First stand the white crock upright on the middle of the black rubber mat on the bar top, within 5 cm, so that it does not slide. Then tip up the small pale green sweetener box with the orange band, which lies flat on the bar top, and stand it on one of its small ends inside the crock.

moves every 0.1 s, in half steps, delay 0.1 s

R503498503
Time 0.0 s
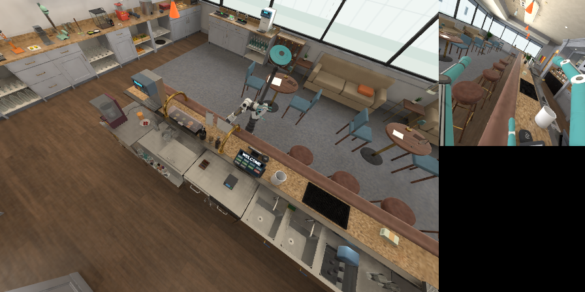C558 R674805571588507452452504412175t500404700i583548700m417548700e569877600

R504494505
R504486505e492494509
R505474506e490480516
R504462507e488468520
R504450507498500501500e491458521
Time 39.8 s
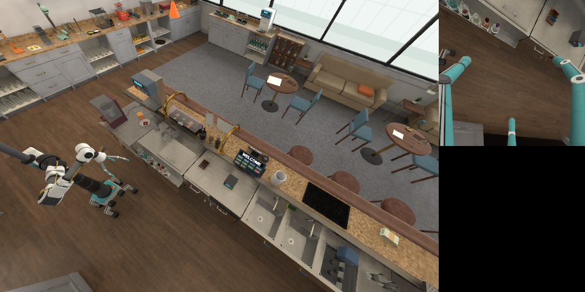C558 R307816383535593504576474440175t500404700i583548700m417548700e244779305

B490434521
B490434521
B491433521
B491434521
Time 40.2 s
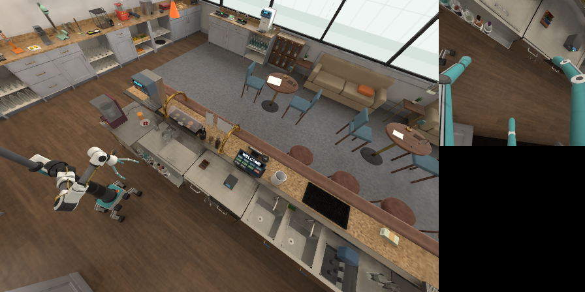C558 R331816378535593506579474445175t500404700i583548700m417548700e272778297

B491435521
B491437520
B491439520
B491442519
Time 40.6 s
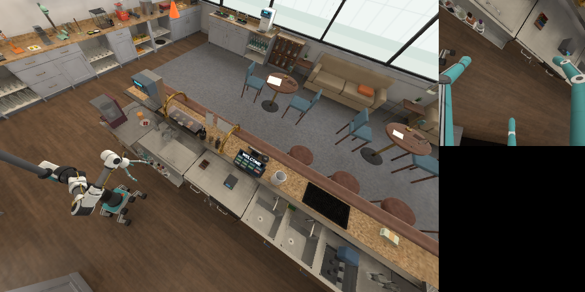C558 R354816375534594508582474450175t500404700i583548700m417548700e300778291

B492445518
B492448517
B493452516
B493456514
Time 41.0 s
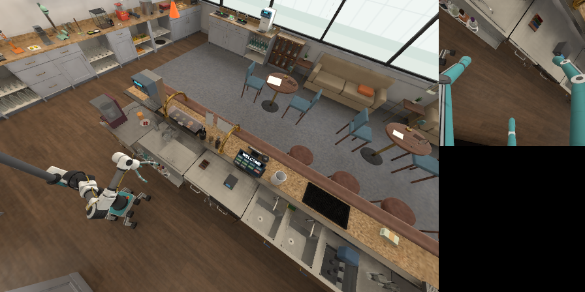C558 R373816374534594510585474454175t500404700i583548700m417548700e324778287

B494460512
B495465511
B496470510
B496475508
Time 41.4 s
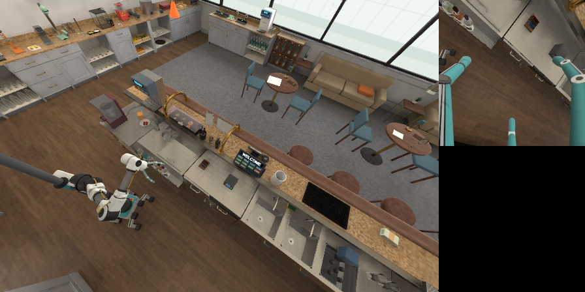C558 R387816373534594511586474457175t500404700i583548700m417548700e342778285

B496480507
B497485505
B499491503
hold
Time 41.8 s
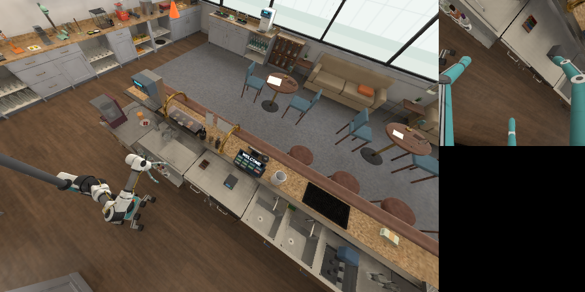C558 R394816373533594512587474459175t500404700i583548700m417548700e351778284

B499497501
B496492503
B492484506
B489477509
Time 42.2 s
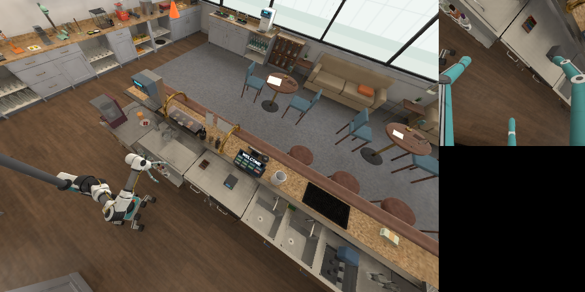C558 R393815374534593511587473459175t500404700i583548700m417548700e353778283

B487471512
B485466514
B482461516
B480457518
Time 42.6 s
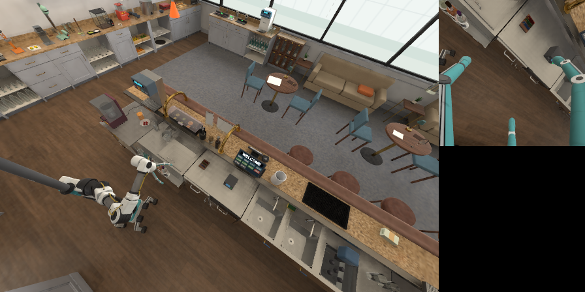C558 R405816371533594513589474462175t500404700i583548700m417548700e365779280

B478453519
B476449521
B474444523
B473441524
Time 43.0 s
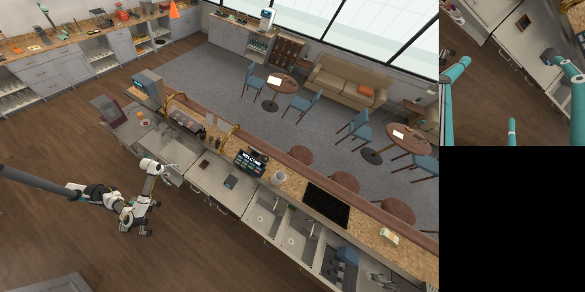C558 R421815368532593515591474467175t500404700i583548700m417548700e385779275

B472438525
B472436526
B471434527
B471434527
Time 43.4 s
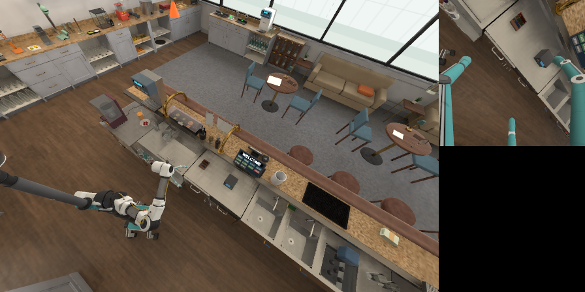C558 R441816366531593517593474474175t500404700i583548700m417548700e412779271

B470434527
B471435526
B471436526
B472438526
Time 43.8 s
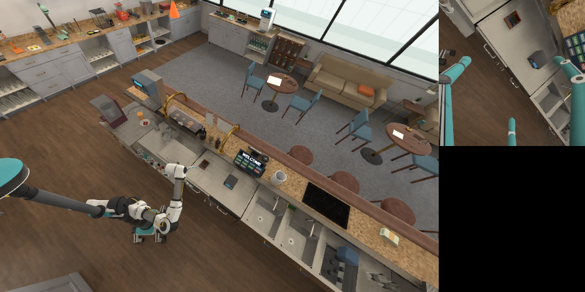C558 R463816365530594519595474481175t500404700i583548700m417548700e441778268

B472439525
B474442523
B476446522
B477450520
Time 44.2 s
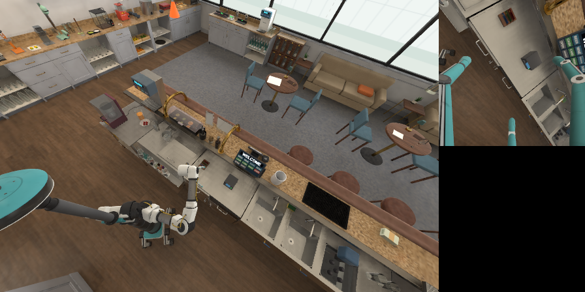C558 R483816366528594521596474488175t500404700i583548700m417548700e468778267

B479454519
B481459517
B484465515
B486471512
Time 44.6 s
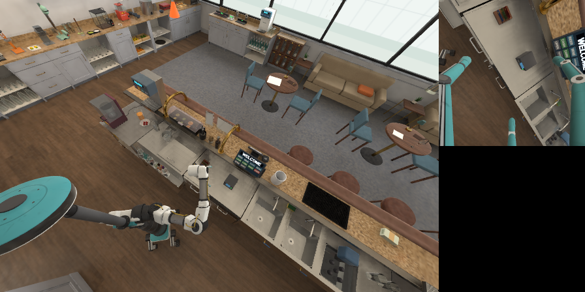C558 R498816367527594523596474493175t500404700i583548700m417548700e489778268

B489476510
B491482507
B494488505
hold
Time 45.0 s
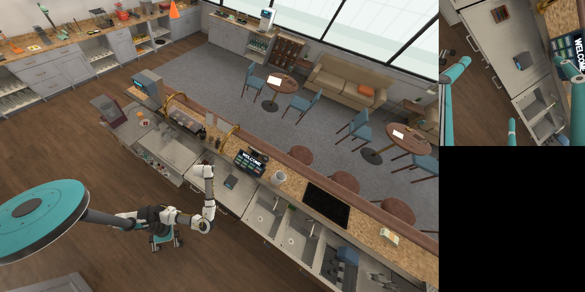C558 R505816368526594524596474495175t500404700i583548700m417548700e500778269

B498496501
B494494503
B489488506
B483482509
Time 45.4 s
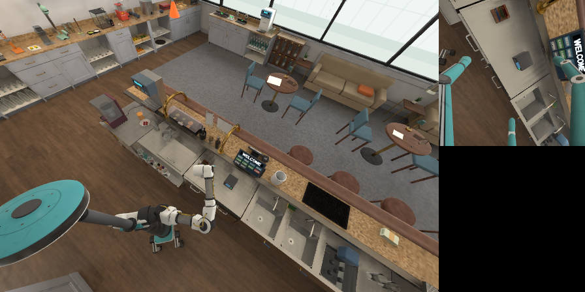C558 R505815368527593524596473496175t500404700i583548700m417548700e503778269

B478475512
B473470515
B469466517
B465462519
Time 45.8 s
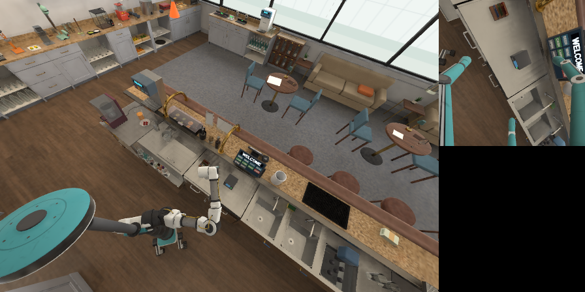C558 R515815366526593525596474500175t500404700i583548700m417548700e514779267

B461458521
B458455523
B455452525
B453448527
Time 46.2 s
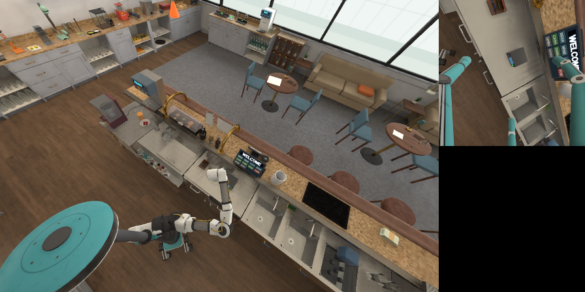C558 R530816363524594526596474506175t500404700i583548700m417548700e534779264

B451446528
B450444528
B449444528
B449443528
